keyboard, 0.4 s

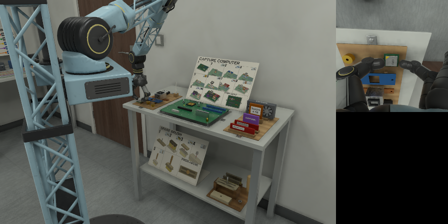R -193 548 1553, 0 100 0, -78 0 63, 33, tips 0 -29 158, 30 125 157, 0 27 160, -30 125 157. Base. Camera 570, -1 38 93, 100 2 0

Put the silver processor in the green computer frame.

> f1 x5 thumb 0 5 0 middle 0 -4 -1
